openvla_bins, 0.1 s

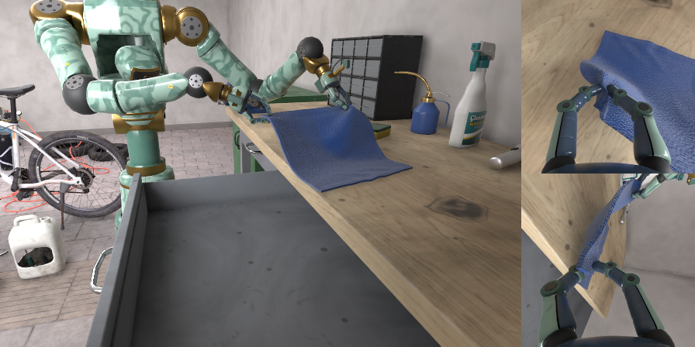R 24 -142 740, 94 33 12, 35 -87 -33, 1, tips 0 -23 96, 0 -10 92. L 209 -164 802, 48 86 -18, -69 25 -67, 2, tips 0 3 97, 0 -10 97. Camera 1152, 0 -94 -35

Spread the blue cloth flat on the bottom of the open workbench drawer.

127 117 116 128 129 129 0 128 128 128 128 128 128 128 118 113 127 129 128 0 128 128 128 128 128 128
